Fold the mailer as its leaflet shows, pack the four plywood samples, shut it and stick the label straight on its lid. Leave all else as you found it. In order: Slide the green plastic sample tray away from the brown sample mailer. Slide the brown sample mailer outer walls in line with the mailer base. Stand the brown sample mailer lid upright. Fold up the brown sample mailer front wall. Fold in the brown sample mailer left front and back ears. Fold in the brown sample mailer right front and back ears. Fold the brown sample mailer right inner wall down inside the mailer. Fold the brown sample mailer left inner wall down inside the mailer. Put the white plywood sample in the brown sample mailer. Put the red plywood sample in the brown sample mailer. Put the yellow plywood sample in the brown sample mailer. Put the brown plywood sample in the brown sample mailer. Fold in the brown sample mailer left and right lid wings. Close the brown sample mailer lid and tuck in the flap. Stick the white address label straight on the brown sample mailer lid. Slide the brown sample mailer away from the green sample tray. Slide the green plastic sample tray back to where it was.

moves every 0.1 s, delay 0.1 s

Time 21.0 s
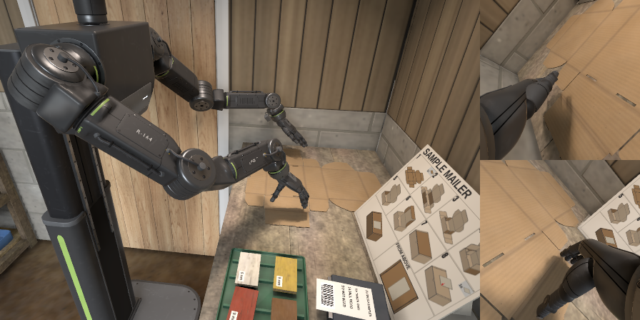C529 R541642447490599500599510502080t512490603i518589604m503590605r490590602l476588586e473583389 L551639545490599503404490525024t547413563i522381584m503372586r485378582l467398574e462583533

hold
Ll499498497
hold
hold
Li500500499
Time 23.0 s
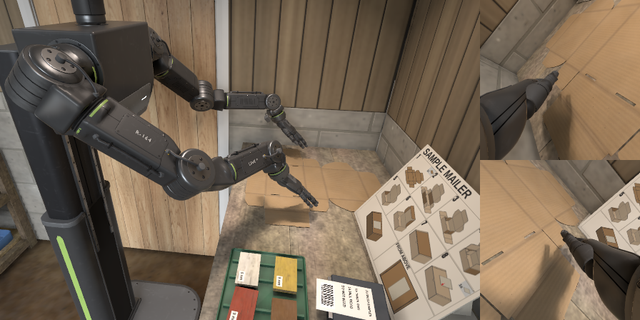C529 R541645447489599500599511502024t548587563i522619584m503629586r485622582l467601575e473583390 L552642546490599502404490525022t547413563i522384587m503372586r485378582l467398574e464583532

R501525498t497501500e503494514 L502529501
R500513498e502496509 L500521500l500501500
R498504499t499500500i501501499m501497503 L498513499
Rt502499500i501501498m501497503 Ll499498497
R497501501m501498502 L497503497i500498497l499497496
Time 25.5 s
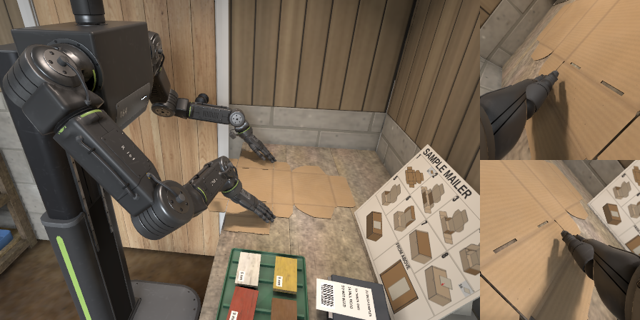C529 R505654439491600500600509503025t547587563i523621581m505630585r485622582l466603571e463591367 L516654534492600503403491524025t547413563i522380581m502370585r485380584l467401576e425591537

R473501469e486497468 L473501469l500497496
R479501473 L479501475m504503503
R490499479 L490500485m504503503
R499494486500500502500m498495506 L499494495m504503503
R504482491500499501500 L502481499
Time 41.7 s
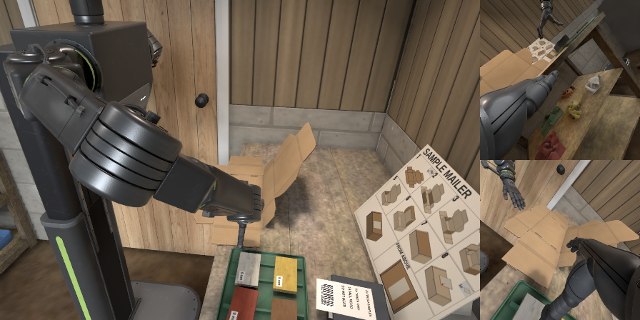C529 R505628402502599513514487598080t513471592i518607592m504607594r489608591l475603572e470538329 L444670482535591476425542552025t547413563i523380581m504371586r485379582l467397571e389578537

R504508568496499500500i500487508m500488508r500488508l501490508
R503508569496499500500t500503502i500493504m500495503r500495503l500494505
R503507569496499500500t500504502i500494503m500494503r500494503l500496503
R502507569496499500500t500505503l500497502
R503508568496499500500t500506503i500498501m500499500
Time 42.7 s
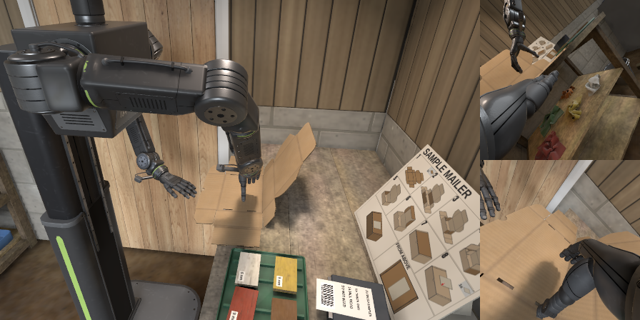C529 R506638457499600502511498599080t513489603i518587604m503589605r489590602l476588586e492539386 L444670482535591476425542552025t547413563i523380581m504371586r485379582l467397571e389578537

R502531513e492537513 L528501496
R501524505t500499500e493530505 L525496497
R500518501e494523500 L519489498500499500500
R499511499 L508478497502496502500
L502469495503493504500r500500501
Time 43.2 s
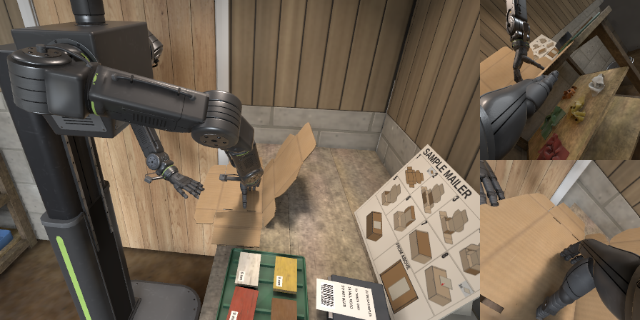C529 R507650464500600503511497599080t513489603i518589604m504589604r489590602l476588586e489553392 L454670481535591476425542551025t547413563i523380581m504371586r485379582l467397571e392580537

L502464493504491506500
Rt501502501m499501501 L506463492504489506500r500498497l500500501
Rm499501502 L512465491504489506500m500501500r500498497
Rt502503501 L517468491505489506500l500499499
L523473491505489507500m500498497r500496496
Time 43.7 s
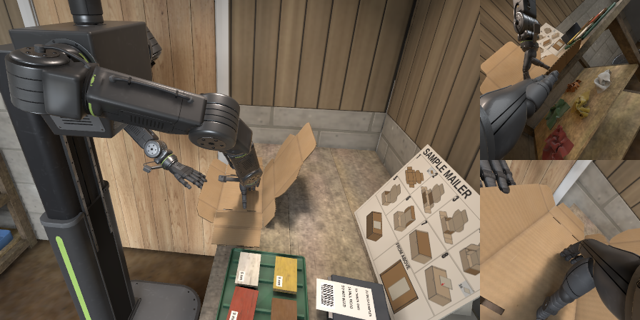C529 R507651464501600503511496599080t512488603i518589604m503589604r489590602l476588586e489554392 L456656479528595485415532543023t547413563i523380581m504375590r485383586l467397572e374575524

Rt502503501m500501502 L527479491504490507500m500496495r500495495l500499498
L531486492503493507500m500495494r500495494e501523445
Rt503503501 L533493494503496507500m499494493r499494494l499499498e515527467
Rt503503501 L532500496504499507500m499493493r499494493e523528484
L528506498504499508500m498492493r499496495e526527495
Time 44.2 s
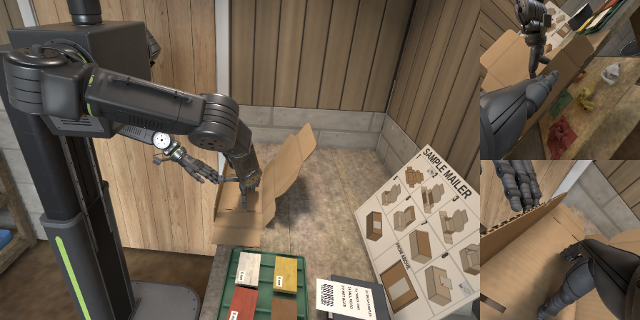C529 R507650464501600504511496599080t511489603i518589604m503590605r489590602l476588586e489554392 L466648476518598493408520533022t547413563i523380581m505377590r486379582l467398573e369583497

Rt503503501 L519511498503500508500m498492492r500500499e522521500
L511514499503500507500m498494493r499500500l500498498e517515502
Rt504504501 L505514499502500506500m498496494r500500499e512510504
L503513500502500505500m498498497r500499499e509507504
L503510499m497500499r500501501l500499498e508506503
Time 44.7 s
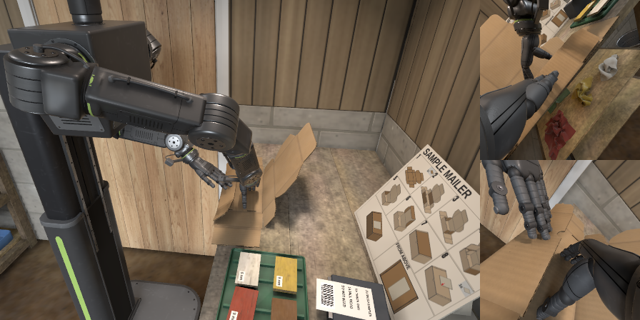C529 R507650464501600504511496599080t512489603i518589604m503590605r489590602l476588586e489554391 L472651476509600497406510534027t547413563i523380581m504366579r485377581l466397572e377590497

Lm497501502l500499498
Rt505504501 L504507499501500505500m497503504r500501501
Rt506505501 Lm498504505l500499499
Lm498504505r500503503
Rt506505501m501499501 Lm498507509r501504504
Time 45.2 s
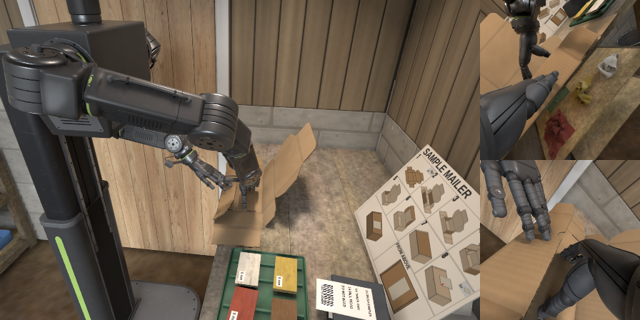C529 R507650463502600503511497599080t511489603i518589604m503591605r489590602l476588586e489554392 L472652476509600497406510533028t547413563i523380581m504364575r485375578l467397573e377590498

Rt506504501 Lm498508511r501505505l500499498
Rt506503500m501498501 Lm498509512r501503504
Lm498510512r501506506
Lm497510513l500499499e512505518
Rt502505503i500498501m500496501 Lm497511514r500504504l499499498e519503539
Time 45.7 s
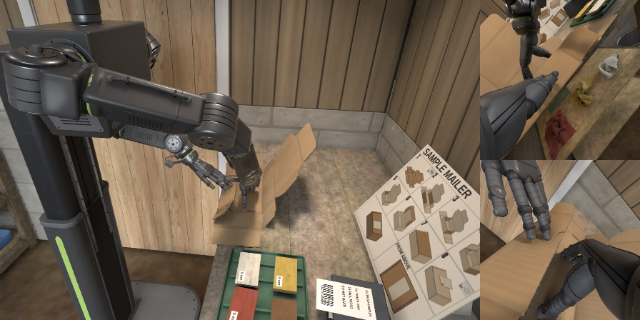C529 R507650463501600503511497599080t512490602i518589604m503591605r489590602l476588586e489554392 L472652476510599497406510533028t547413563i523380581m504365577r485378581l467397573e377590498

Rt501515504i500493502m500493501 Lm498511514r500504504l499499499e526501554
Rt501526503i500487503m500490501 Lm498512514l499499499e532500556
Rt501526504i500488503m501492502 Lm498513515r500503504l500499499e537498555
Rt501519504i500496501m501494501 Lm498514516l500499498e542496553
Rt502512503i500499500m501496501 Lm499515516e547494551
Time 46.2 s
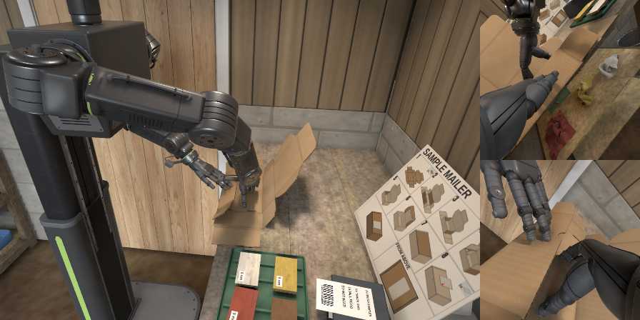C529 R507650464501600502511498599080t511493604i517582606m502590605r489590602l476588586e489553392 L472652476510599497406511534027t547413563i523380581m503366579r485379582l466396571e384588518

Rt502507502i500502499 Lm499516517e552493549
Rt502505501i500504499m501497501 Lm499517518l500499499e557492546
Rt502503501i500505499m501498501 Lm499518518r501501502e561490542
Rt502502501i500505499m501499501 Lm500518519l500499499e564489537
Rt502501501i500505499 Lm500519519r501500500l500499498e565488531
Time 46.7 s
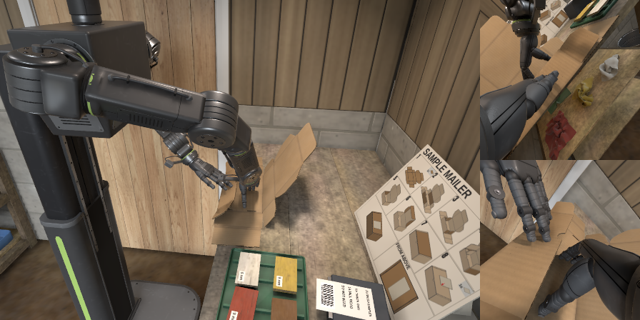C529 R507650464501600502512498599080t511492604i517584606m502589604r489590602l476588586e489553393 L472652475511599497406511533027t547413563i523380581m502367580r485380584l467396572e400584538

Rt502501500 Lm500518518r501501501e565487525
Rt502500500m501500501 Lm501521519e563486519
Ri500502499 L502509502r501500500l500499499e560487513
L502503502501500505500m502522520r501500500e545487510
L502494503500500501500m502521519
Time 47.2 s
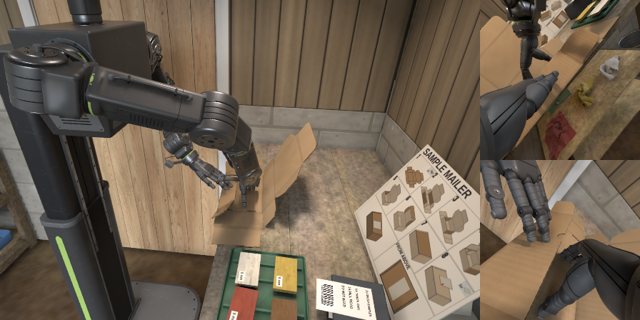C529 R507650464501600503512497599080t511490603i517588605m503589604r489590602l476588586e489554392 L473652475511599497406512533026t547413563i523380581m502368582r486381585l467397572e423579549

L495490503499500498500m502522519r500498497l499499498
L485490504498501496500r499498497
L477495504497501495500m499513508
Rt500501500 L474499503497501495500m499505503l500499499
L476503503498501496500m499492495r500500501l500499499
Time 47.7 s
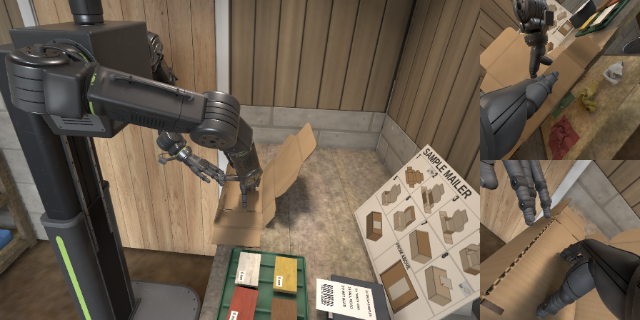C529 R507651464501600503511497599080t512490603i517588604m504589604r489590602l476588586e489553392 L468647476519598493408520533014t547413563i523380581m504392602r486379582l466397572e425574552

L480506504499502496500m500484489
L483505507499503497500m500484488r499500500l500499498
L483501511499503497500m500490491r500499499
L482494518m500494493r500498498
Rt500501501 L481488524499500499500m500496495r500499498l500499499
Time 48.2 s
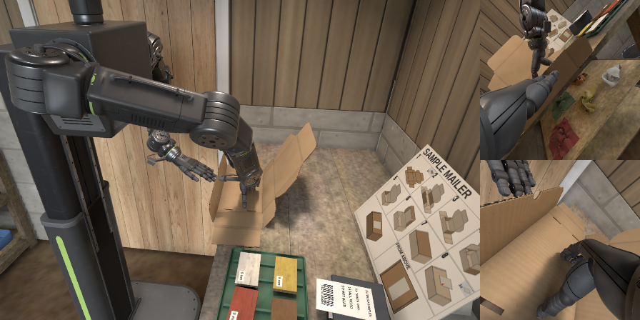C529 R507651464501600503511497599080t512490603i517588604m504589604r489590602l476588586e489553392 L459648479525596491410527535023t547413563i523380581m504375589r485379583l467397572e420571553

L493483531499499499500r500498498l500499499
L510480538499500498500
L527478543r500499498l500499499
L537477547499501497500r500499498
L541476547499501497500
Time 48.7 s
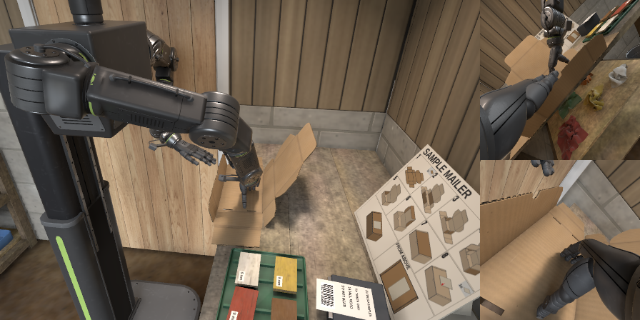C529 R507651464501600503512497599080t512490603i517588604m503588604r489590602l476588586e489554392 L461640495527596489411529535025t547413563i523380581m504371585r485379583l467396571e426555561

L542476548499501496500r500498498
L539478543499501497500
L532482536r500499498
L522488524500501498500r500499498
Lr500500499
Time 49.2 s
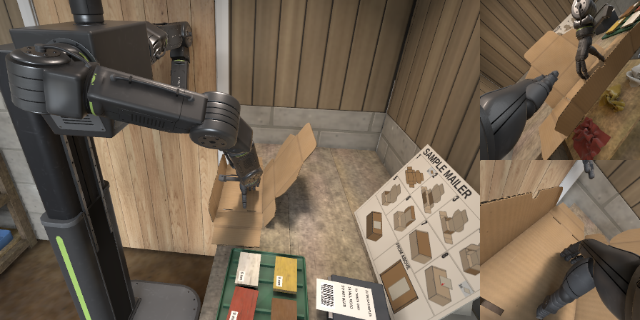C529 R507651464501600503511497599080t512490603i517588604m504588604r489590602l476588586e489554392 L476630514531594487413533536025t547413563i523380581m504371585r485378582l467396571e440532563

L504498504r499500500
Lr500500501
hold
hold
Lr500500499
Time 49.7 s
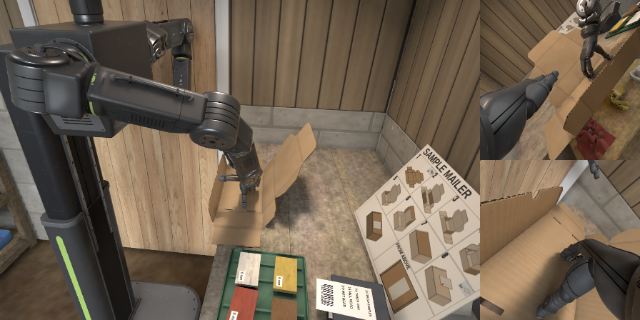C529 R507651464501600503511497599080t512490603i517588604m504588604r489590602l476588586e489554392 L478629516532594487413535536025t547413563i523380581m504371585r485378582l467396571e442530563

hold
L501501499r500499498
Lr500499499
Lr500498498
hold
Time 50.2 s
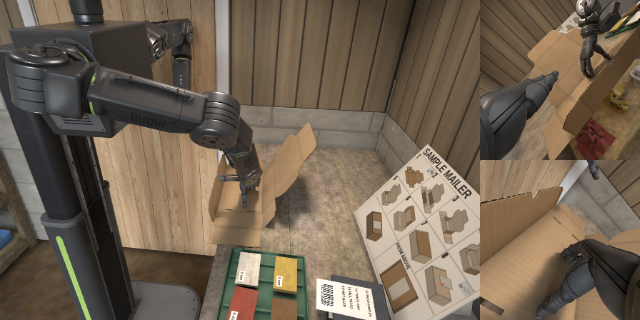C529 R507651464501600503511497599080t512490603i517588604m504588604r489590602l476588586e489553392 L478630516532594487413534536025t547413563i523380581m504371585r485379583l467396571e442530563

Lr500498498
hold
Lt501500500l500500499
Lt513508503i499502502m500501501r500499498
Lt525533516i497505505m500505504r500499499
Lt517563529i496508507m500510505r502504503l502498498
Lt486584532i496508506m500514504r504510506l505498498
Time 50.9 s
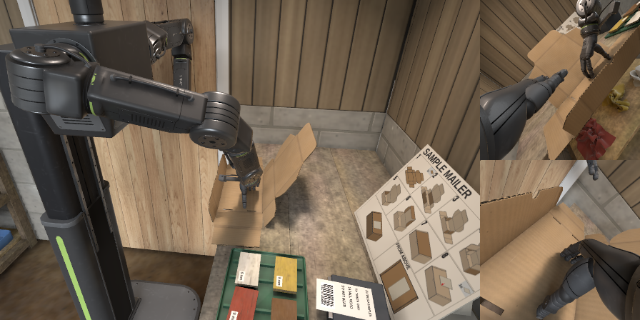C529 R507651464501600503511497599080t512490603i517588604m504588604r489590602l476588586e489553392 L478630516532594487413534536039t565430571i521383585m504375588r485378582l467397572e442530563

Lt448586515m500512502r504510505l506498497
Lt450559499m500507500r502506502l505499499
Lt467531491
Lt486513492
Lt497505495
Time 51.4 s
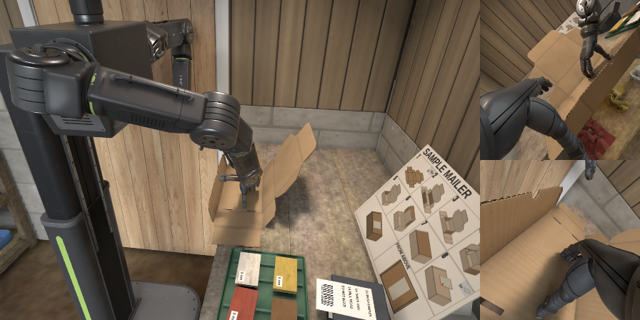C529 R507651464501600503511497599080t512490603i517588604m504589604r489590602l476588586e489553392 L478630516532594487413534536080t517528593i517390589m504389591r489389588l474395570e442530563

L502499499t497501498i500502502m499502502r500502502l501500501
L515492497499500499500t498494505i500508506m499508506r500508506l502505506
L531485494499500498500t498489508i500512509m500513509r500513509l502509510
L535495493499500497500t499489508i500512509m500513509r500513509l502511510
L528515494499500498500i500511508m500512508r500512508l501511509
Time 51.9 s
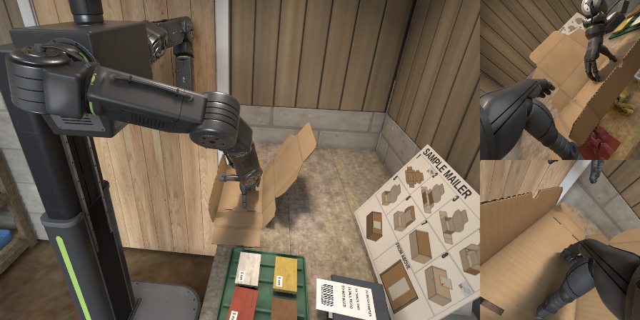C529 R507651464501600503511497599080t512490603i517588604m504589604r489590602l476588586e489554392 L485627515533593486414536536080t513524596i517399596m503399598r490398595l476402578e443528562

L522535493t500496502i500511506m500505503r500509506l500506505
L524544490t500496502i500508504m500506503r500505503l500505503
L528534488t500495503r500503501l500503502
L532515489t500493504
L532499487t500497500i500504501m500502500r500503500l500503502
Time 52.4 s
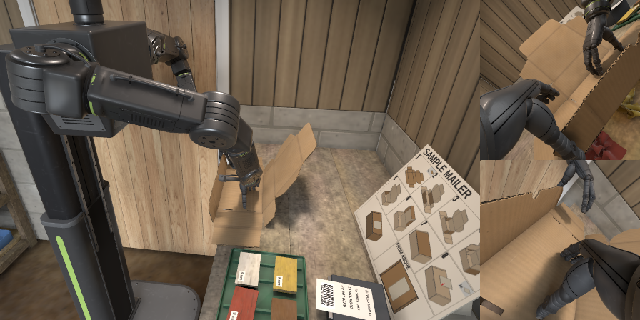C529 R507651464501600503511497599080t512490603i517588604m504589604r489590602l476588586e489553392 L496640512534593485414537536080t513515601i517411604m503409605r490409602l476412585e435547562

L530493482r500505500
L524493475t500498501i500499500r500499500l500499500
L517494470t500494503m500499500r500498500
L508497466t501493503
L501498466e506517493
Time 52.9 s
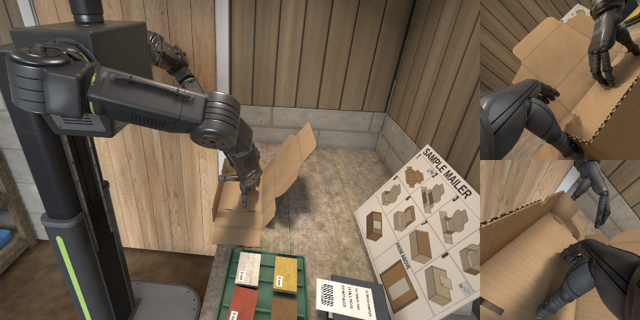C529 R507651464501600503511497599080t512490603i517588604m504589604r489590602l476588586e489553392 L508638503535593485414537536080t512512603i517411604m503410605r490410602l476413586e435556560

L499500486
L501500514
L505504540501497504500t502499500
L509507553502495509500
L513511559503492514500t501501500
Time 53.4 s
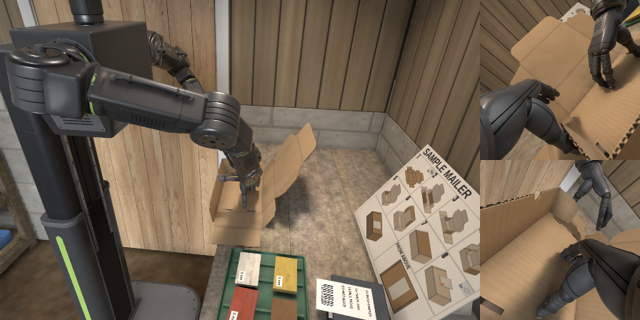C529 R507651464501600503511497599080t512490603i517588604m504589604r489590602l476588586e489553392 L508639506533594486413535535080t513507604i517411604m503410605r490410602l477413586e436557560

L517512561504491516500t499503499
L526511550504491515500
L534509533504494513500t499502500
L543507513503497510500
L548505496502500508500
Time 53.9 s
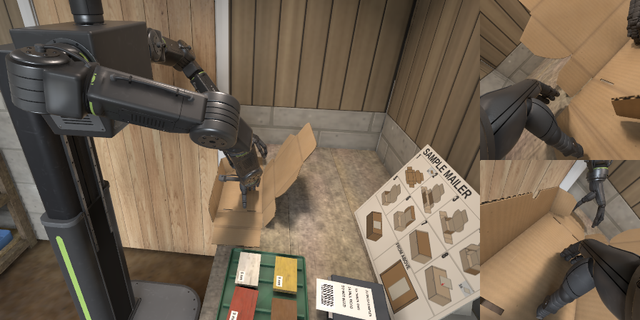C529 R507651464501600503512497599080t512490603i517588604m504589604r489590602l476588586e489553392 L517644528513599493404514525080t512511603i517411604m503410605r490410602l477413586e441551560

L538503481502502505500e537506485
L516501470501504503500
L488502471501504502500
R498509497 L467500482501503501500
L456500492502501502500
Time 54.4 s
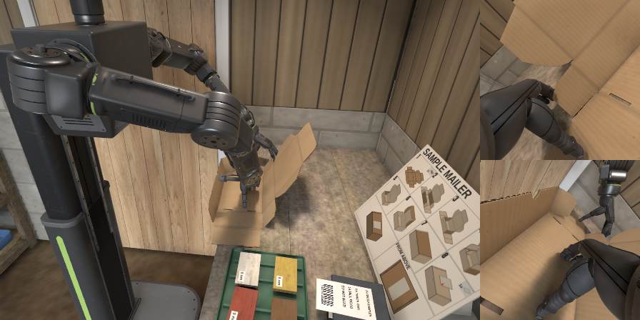C529 R507651464501600503511497599080t513490603i517588604m504589604r489590602l476588586e489553392 L525646520506600494405507529080t512511603i517410604m503410605r490410602l477413586e454554556

L451500492502500504500i502502501
L457501483503497505500
L467501472503493504500i502502501
L479502462503489503500
L489503456503487502500
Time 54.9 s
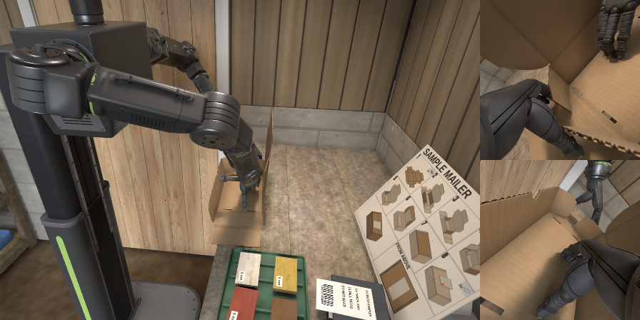C529 R507651464501600503511497599080t512490603i517588604m504589604r489590602l476588586e489554392 L508646512501600497403502524080t512511603i518411604m503410605r490410602l477413586e446552559

L494502457502489501500
L497501461502492500500
L498501465501496500500i501499500
L499501468500497500500t503500500
L497500474
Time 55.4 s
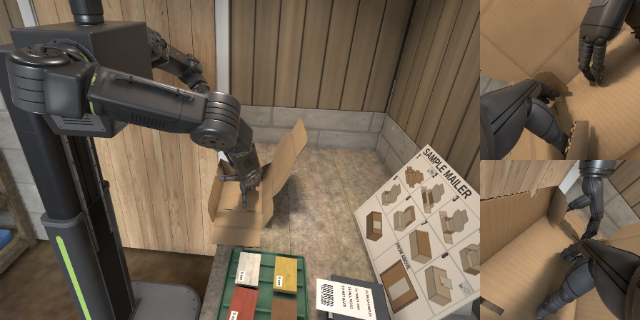C529 R507651464501600503511497599080t512490603i517588604m504589604r489590602l476588586e489553392 L506647496500600500401500511080t510510603i518412605m503410605r490410602l477413586e449563554

L492500484t504501500i501498499
L490500492
Li501497499
L499500510t502502499
L506499528500501500500i500497499
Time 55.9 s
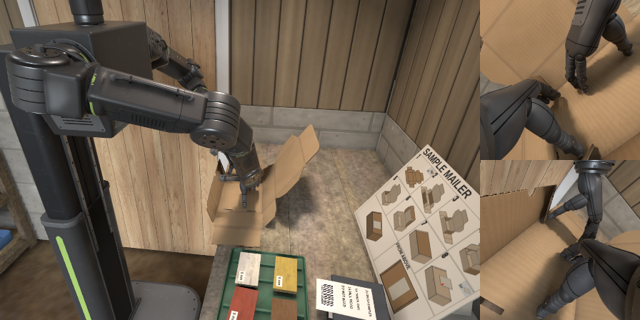C529 R507651464501600503511497599080t512490603i517588604m504589604r489590602l476588586e489553392 L503647490500600500401500510080t513509604i519412605m503410605r490410602l477413586e450567552

L510498543500502500500i499498499
L512498548500503500500t501502499
L509498540t499501499
L506498523t499500501i499497499
Lt498499501
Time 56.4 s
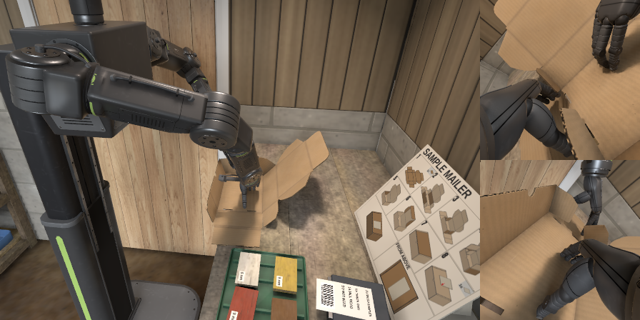C529 R507651464501600503511497599080t512490603i517588604m504589604r489590602l476588586e489553392 L507646507500600500401500513080t515512602i518413605m503410605r490410602l477413586e447557557

L501500501i500498499
hold
hold
hold
hold
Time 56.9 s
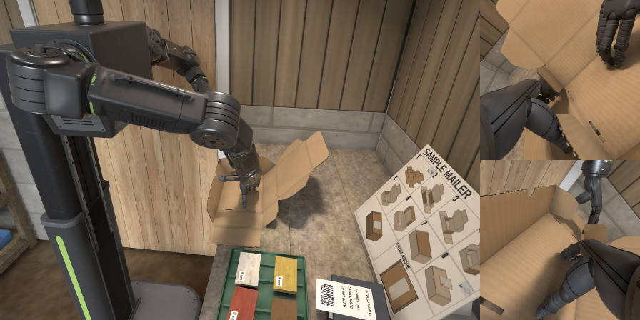C529 R507651464501600503511497599080t512490603i517588604m504589604r489590602l476588586e489553392 L507646508500600500401500513080t513511603i518411604m503410605r490410602l477413586e446556558

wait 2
L500500499e491507500
Le484513500
Le479518499
Le477520498
Le474523496
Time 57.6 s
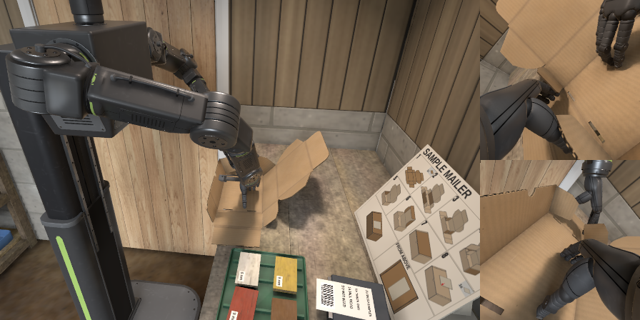C529 R507651464501600503511497599080t512490603i517588604m504589604r489590602l476588586e489553392 L507646508500600500401500513080t513511603i518411604m503410605r490410602l477413586e442560558

Le471526493
Le468530489
Le466534484
Le464537479
Le463540473
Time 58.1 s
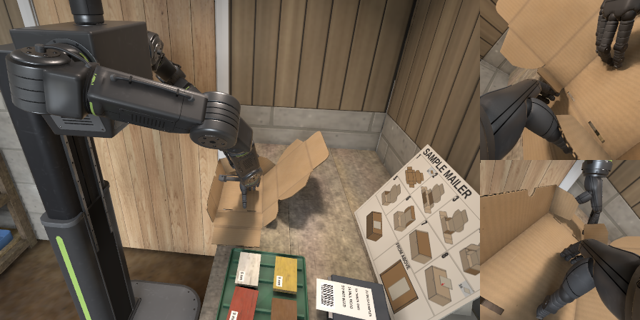C529 R507651464501600503511497599080t512490603i517588604m504589604r489590602l476588586e489553392 L507646508500600499401500513080t513511603i518411604m503410605r490410602l477413586e430571554

Le463543465
L500500500e465544458
Le468544450
Le475538450
hold
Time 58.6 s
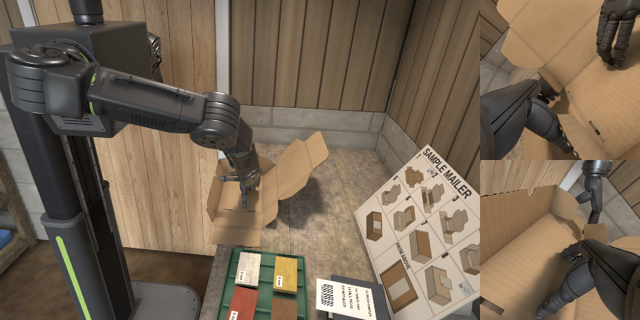C529 R507651464501600503511497599080t512490603i517588604m504589604r489590602l476588586e489553392 L507646508500600499401500513080t513511603i518411604m503410605r490410602l477413586e415589538

Le494512483
hold
hold
hold
R499495496 L502477503500504500500
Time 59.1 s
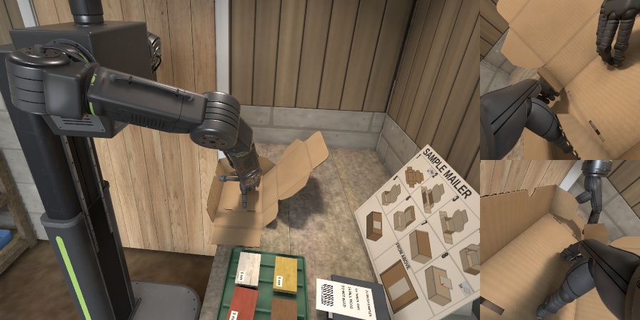C529 R507651464501600503511497599080t512490603i517588604m504589604r489590602l476588586e489553392 L507646508500600500401500513080t513511603i518411604m503410605r490410602l477413586e412595529

R498483491500502500500 L503455505500509501500
R495477474503509499500 L503442503501514500500
R491479455506516498500t501499500i500501500 L500445494500518500500
R487485439508522498500e500482438 L495462473500525499500
R486489433509524497500e491498423 L493481453499531499500
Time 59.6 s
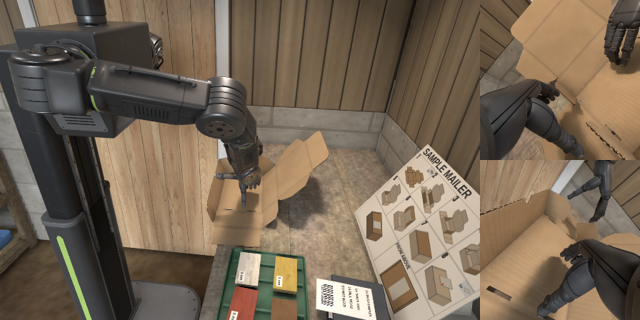C529 R507645457502600505520494598080t512491604i517589604m503589605r489590602l476588586e491544386 L508630510500600500404500526080t513511603i518411604m503410605r490410602l477413586e415588540

R483491436509527497500e481512418 L492499443499534499500e527497505
R478492445508529495500e471525420 L493511446499532500500e526504498
R467494461508533494500e462542431 L494527462499523500500
R457495475508536492500e452560444 L495541480
R450496484507539491500e442575459 L496551493
